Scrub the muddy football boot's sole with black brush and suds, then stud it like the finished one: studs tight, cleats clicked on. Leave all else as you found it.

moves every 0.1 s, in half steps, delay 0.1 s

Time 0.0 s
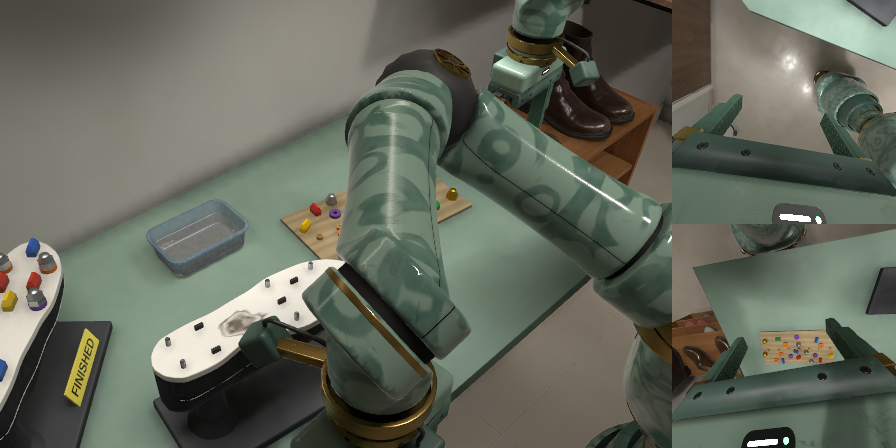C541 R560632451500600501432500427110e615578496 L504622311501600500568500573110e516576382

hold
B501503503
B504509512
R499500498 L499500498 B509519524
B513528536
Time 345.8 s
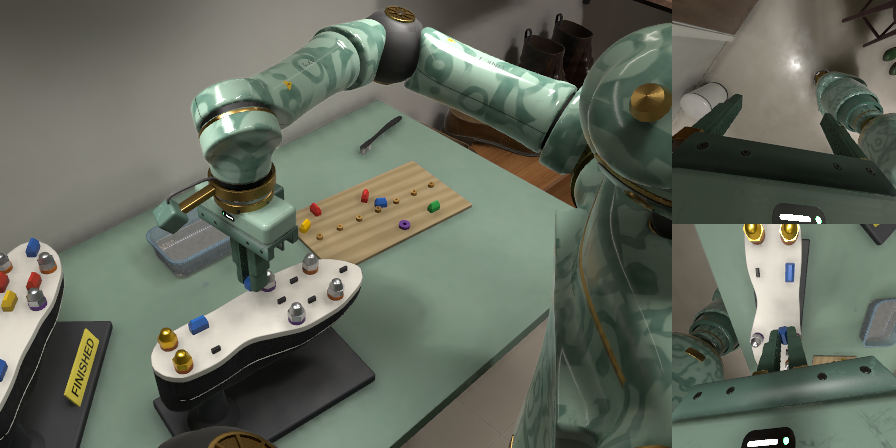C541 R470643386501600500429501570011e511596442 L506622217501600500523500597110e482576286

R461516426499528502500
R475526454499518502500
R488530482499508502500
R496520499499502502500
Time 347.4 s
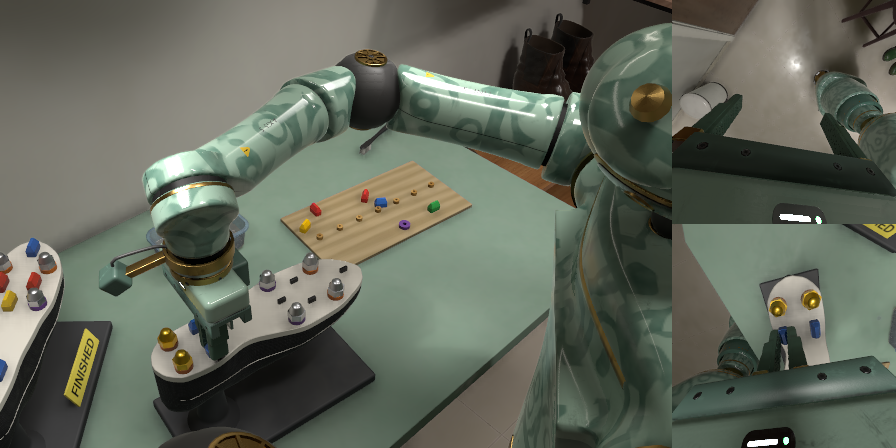C541 R463652373500600500442500581011e506602431 L506622217501600500523500597110e482576286

hold
hold
hold
R500506500
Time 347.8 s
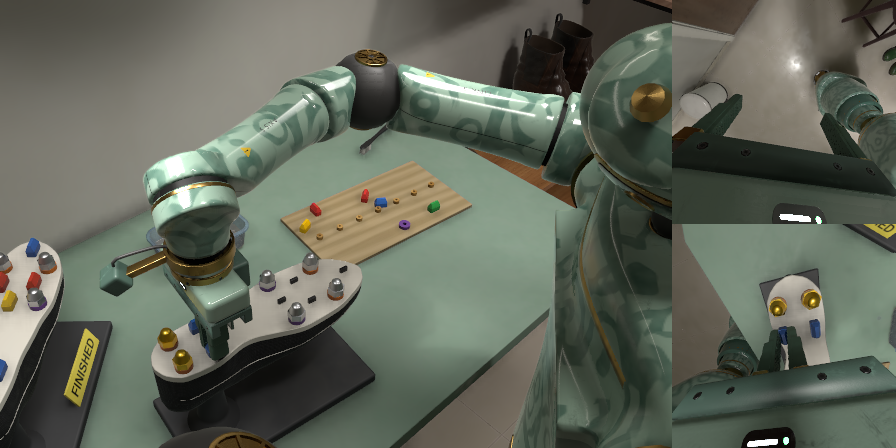C541 R463652373500600500442500581011e506602431 L506622217501600500523500597110e482576286

R500512500
R500516500
R500520500
R500522500
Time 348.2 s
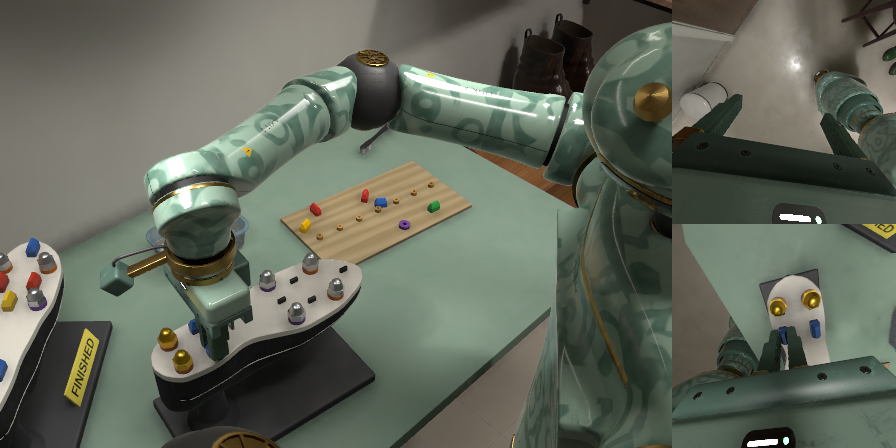C541 R463652373500600500442500581011e506602431 L506622217501600500523500597110e482576286

hold
hold
R500508500
R502498501
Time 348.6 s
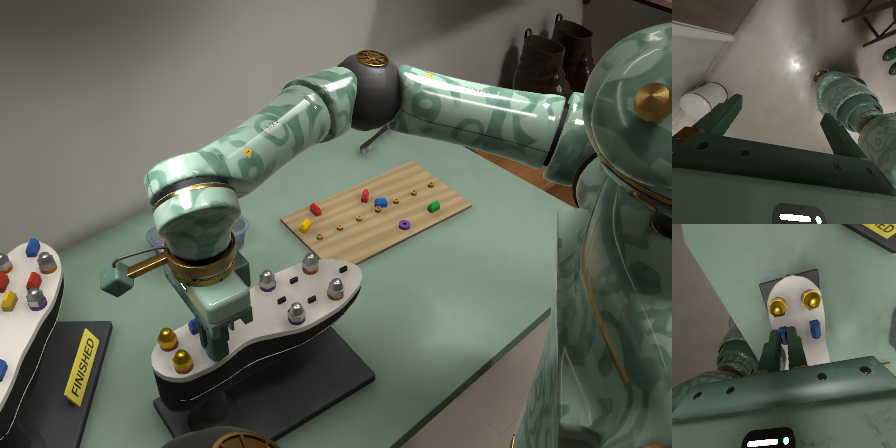C541 R463652373500600500442500581011e506602431 L506622217501600500523500597110e482576286

R502496501
hold
hold
hold
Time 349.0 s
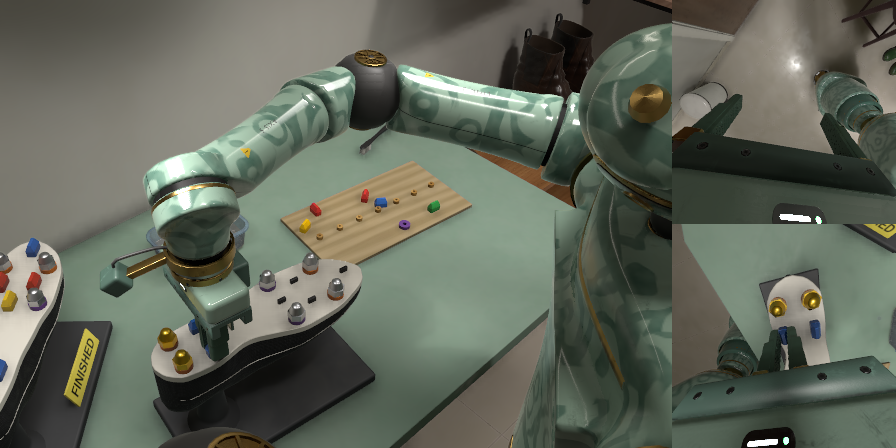C541 R463652373500600500442500581011e506602431 L506622217501600500523500597110e482576286

R502498501
hold
hold
hold
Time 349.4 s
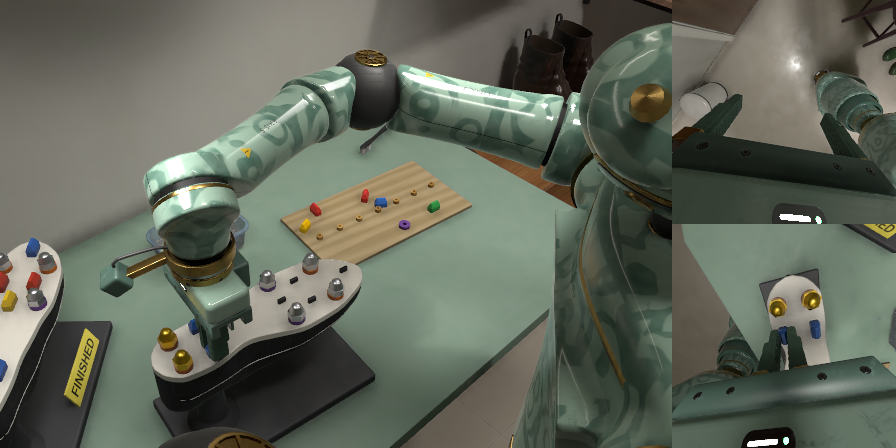C541 R463652373500600500442500581011e506602431 L506622217501600500523500597110e482576286

hold
hold
hold
hold
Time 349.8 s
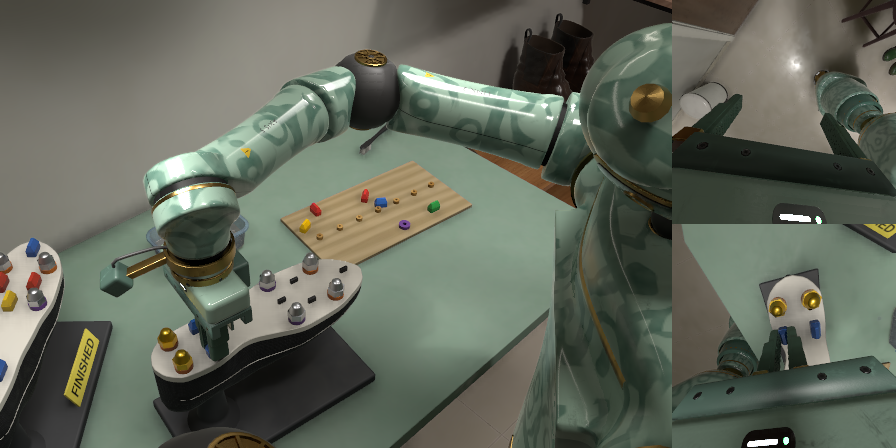C541 R463652373500600500442500581011e506602431 L506622217501600500523500597110e482576286

R502498501500500500510
R502498501500500500507
hold
hold
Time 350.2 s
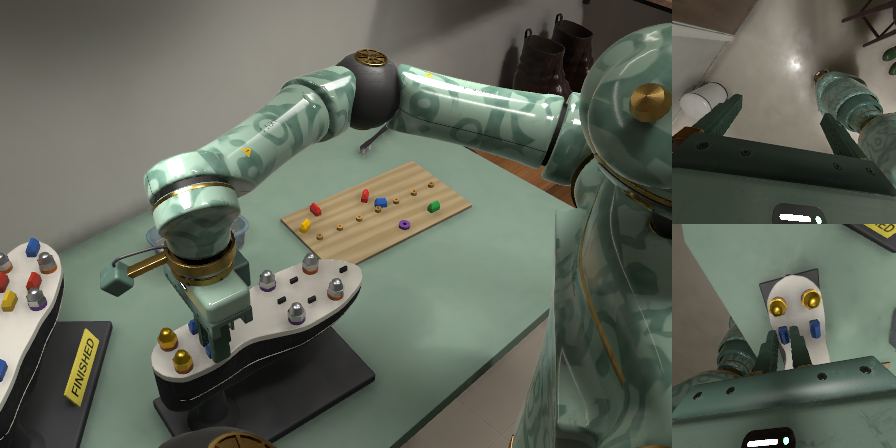C541 R463652374500600500442500581018e506602431 L506622217501600500523500597110e482576286

hold
R500490500
R500472500
R506462518500498500500
R512462549500494500504
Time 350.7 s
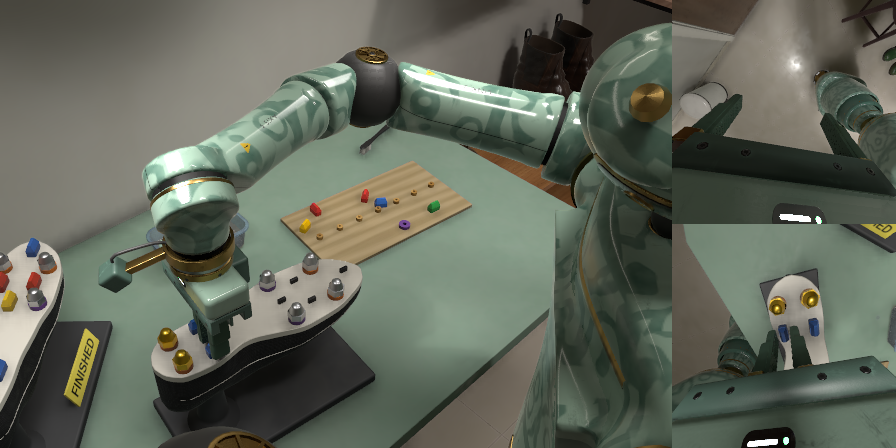C541 R463649374500600500442500581018e507599432 L506622217501600500523500597110e482576286

R519474579500490500500
R522486599500486500500
R524496606500486500500
R526500606500486500500
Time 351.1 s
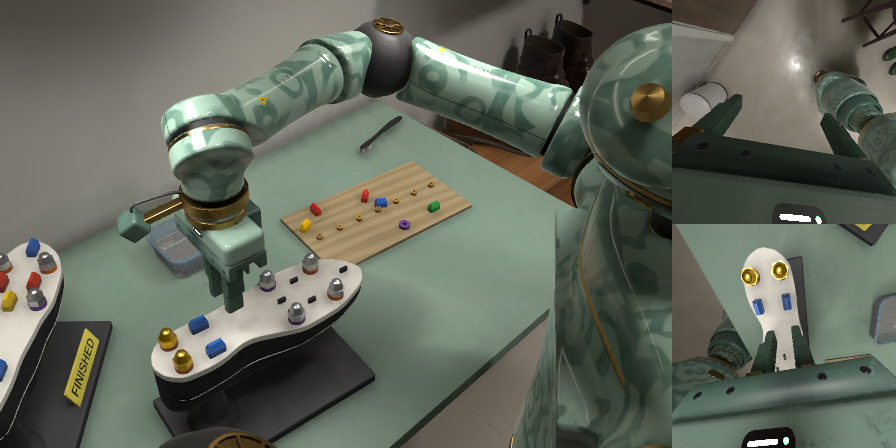C541 R467644391500600500435500576022e514596449 L506622218501600500523500597110e482576286

R526506606500486500500
R525514604501486498500
R523530601502488499500
R521544594502488501500
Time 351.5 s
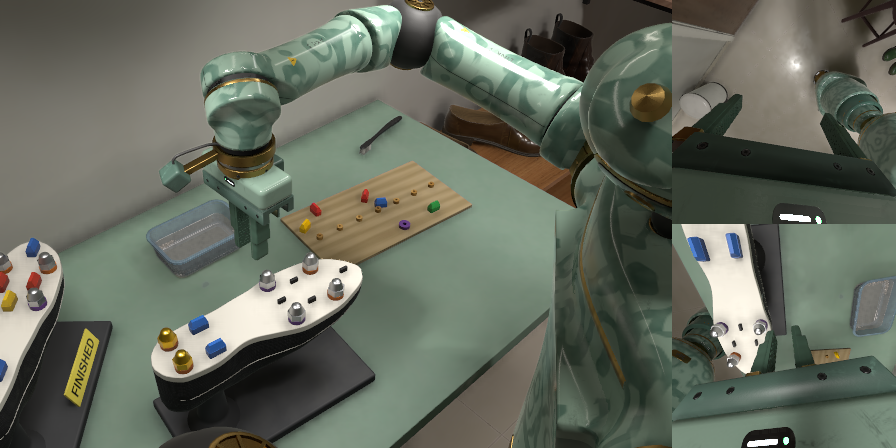C541 R473646413500600499428500569022e526597465 L506622217501600500523500597110e482576286

R522552590500486500500
R520554590500486500500
R519556592500486500500
R522556590502486501500
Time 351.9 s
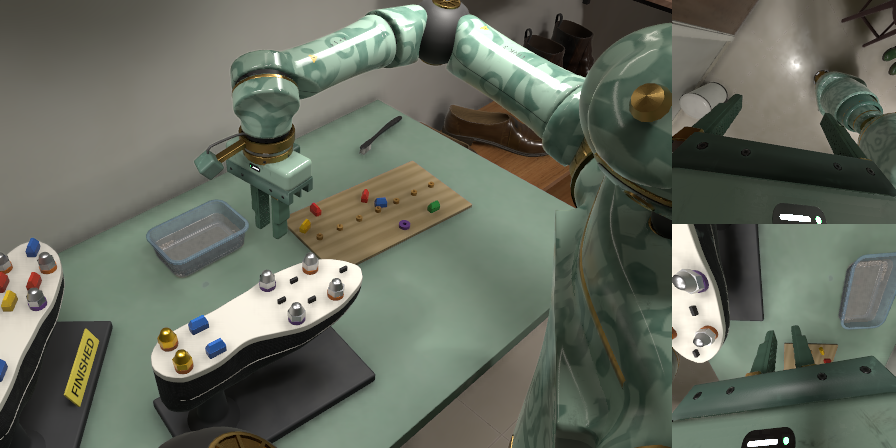C541 R477658432500600499422500562022e537603475 L506622217501600500523500597110e482576286

R522554590502488501500
R522554590500488500500
R519554592500488500500
R520554590502486501500
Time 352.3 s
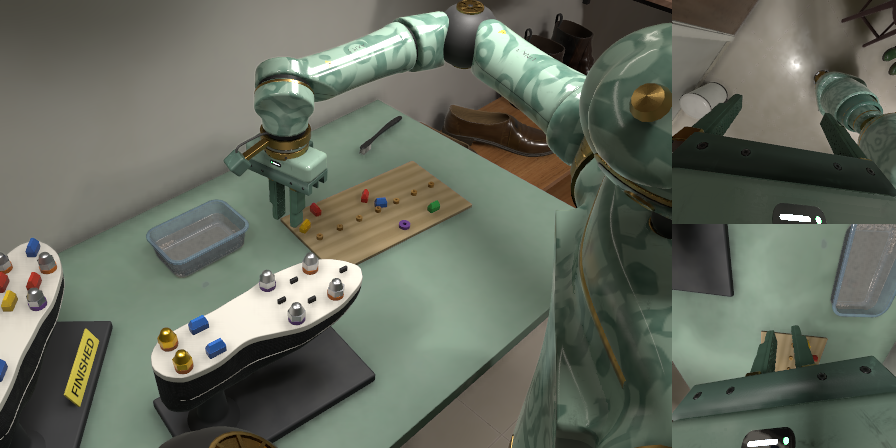C541 R482670451500600499416501554022e548608482 L506622217501600500523500597110e482576286

R521556586502488501500
R519556579500488500500
R514552557500492500500
R507542529
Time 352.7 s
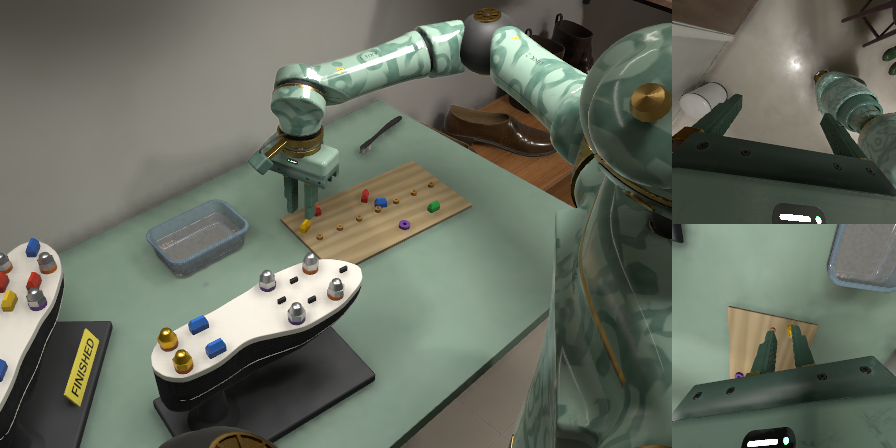C541 R486682469501600499411501546022e555612484 L506622218501600500523500597110e482576286

R501526511
R501510502
hold
hold
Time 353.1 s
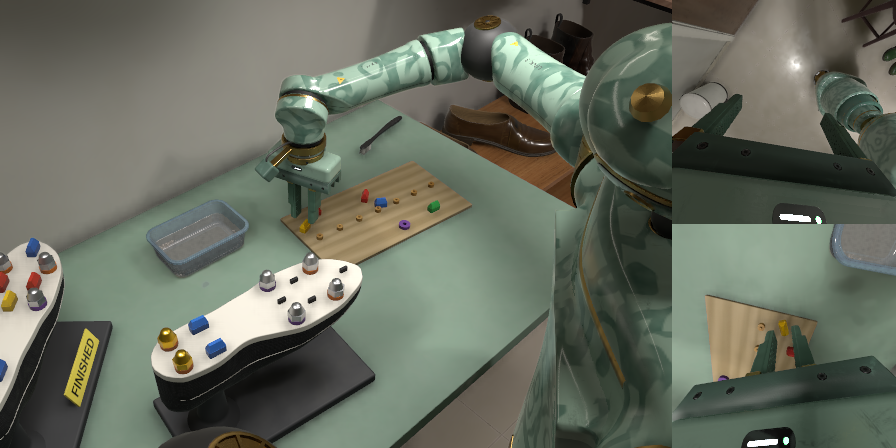C541 R486686471500600500411500546022e555614484 L506622217501600500523500597110e482576286

R500500500
R500508500
R500518500
R502524501
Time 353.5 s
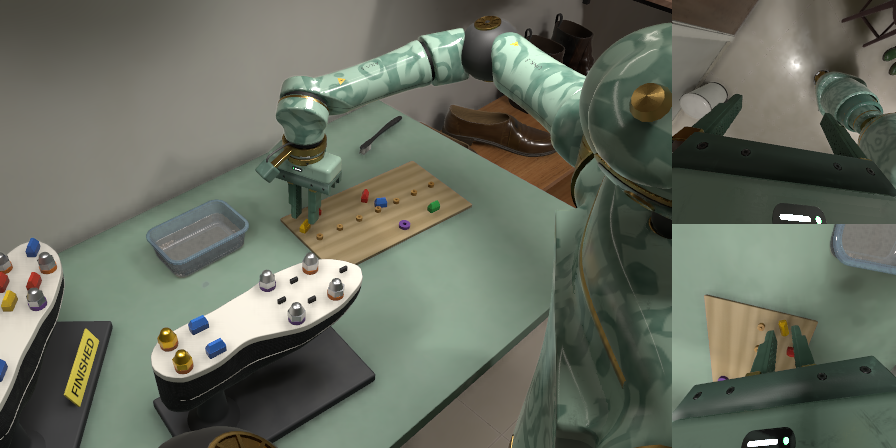C541 R486688471500600500411500546022e555615484 L506622217501600500523500597110e482576286

R502524501
R501514498
R501504498
hold
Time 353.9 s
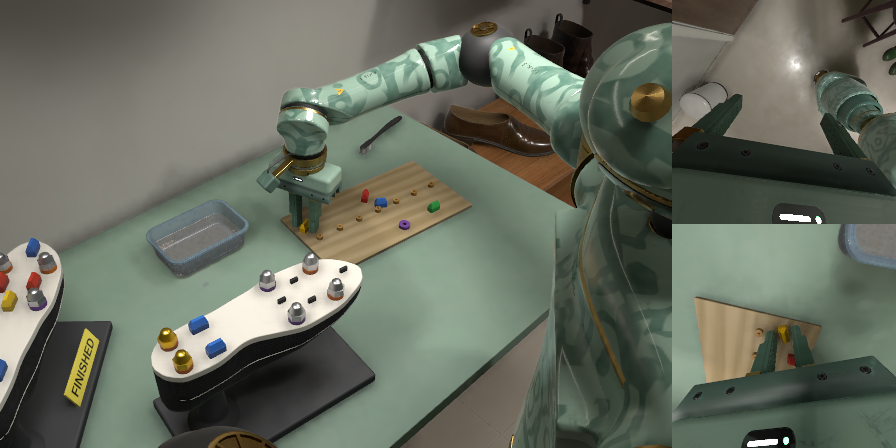C541 R486692471500600500411500546022e554616484 L506622218501600500523500597110e482576286

R500498500500500500478
hold
hold
hold
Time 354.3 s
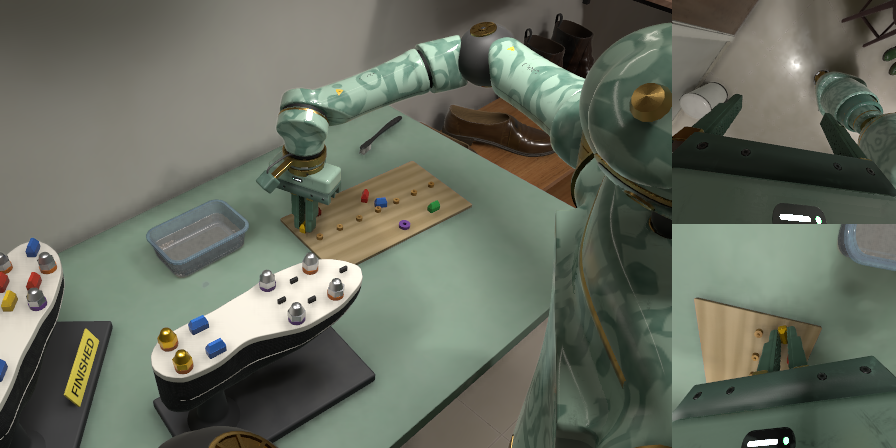C541 R486692471500600500411500546011e554616484 L506622217501600500523500597110e482576286

R502500501
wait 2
R500482500
R501462496
R500438475500504500500
R499426450500510500500
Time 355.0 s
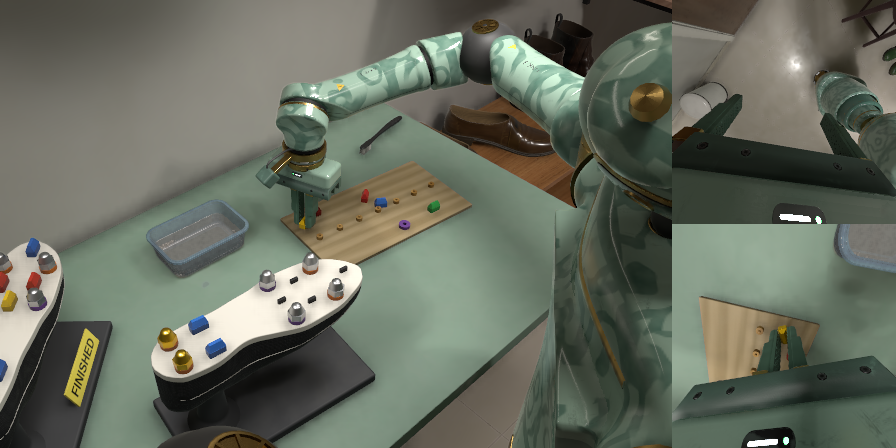C541 R486687471500600500411500546011e555613484 L506622218501600500523500597110e482576286

R498422429500514500500
R497428415500516500500
R497432408501516498500
R496430406499516498500
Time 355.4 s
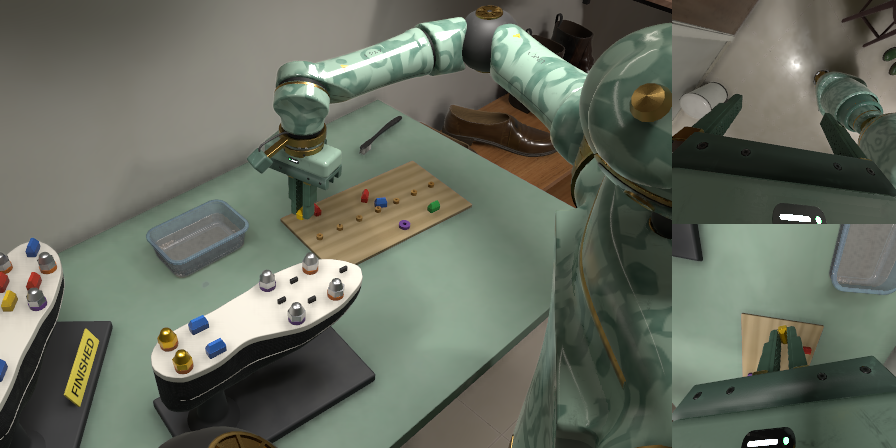C541 R485671455499600500416499555011e550608483 L506622218501600500523500597110e482576286

R495430408498516499500
R497432408498516499500
R497432408500516500500
R495432408500516500500
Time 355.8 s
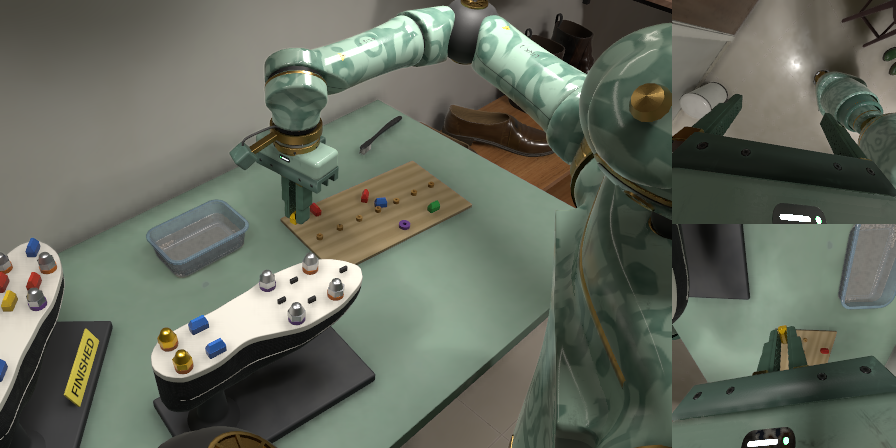C541 R484657436500600500424500565011e541602477 L506622218501600500523500597110e482576286

R496438404498518499500
R495448400499518498500
R495466393501516498500
R495484391500516500500
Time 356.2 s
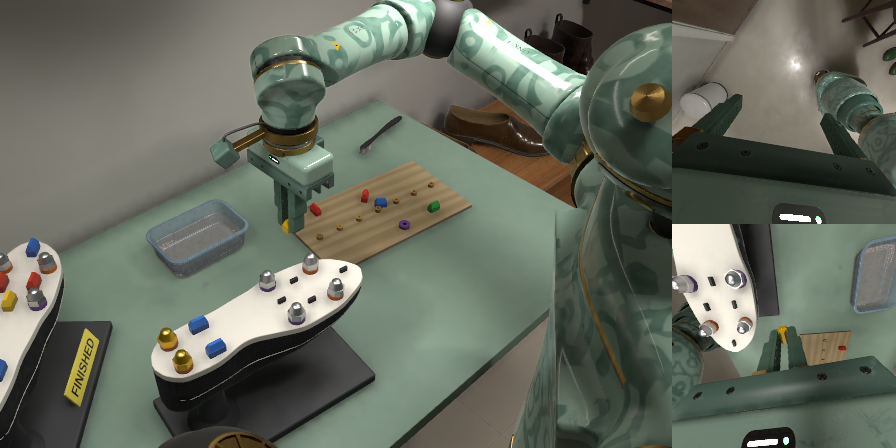C541 R483644415500600500433500574011e528597467 L506622218501600500523500597110e482576286

R496500396498516501500
R497512408498514501500
R497524439
R499530473500504500500
